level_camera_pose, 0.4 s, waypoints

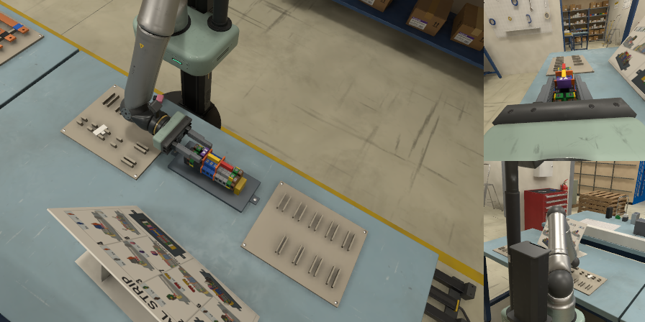R -17 750 460, 86 7 -51, -51 0 -86, 40. Base. Camera 840, 10 86 50, 99 -12 0
R496687365586507449449500414040 B500500500

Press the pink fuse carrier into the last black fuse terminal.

R496685365586507449449500414040 B500499500
